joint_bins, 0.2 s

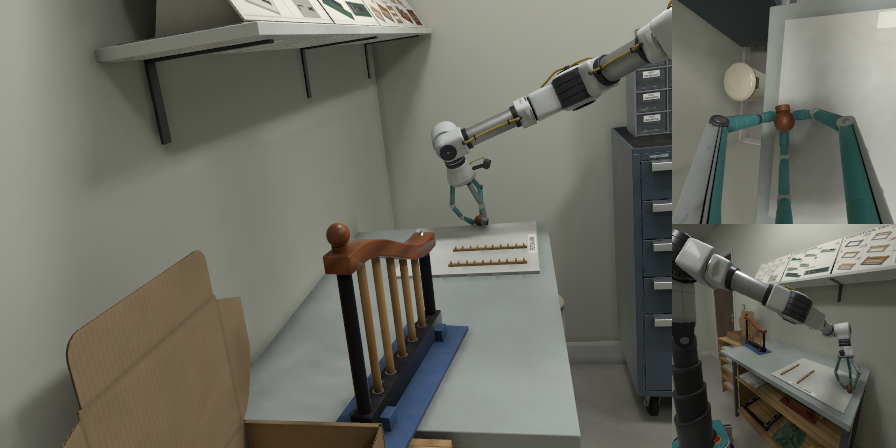R joints 62 42 -78 53 61 -86 -57, 594 -570 33, -19 -32 -93, 30 88 -37, 27, tips 0 -19 199, 18 11 199, -17 10 199. Torso joints 460. Base. Camera 216 1267 560, 41 -88 -25, -91 -38 -14

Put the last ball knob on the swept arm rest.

127 135 131 142 126 127 138 17 128 128 128 128 128 128 128 128 128 128 128 128 128
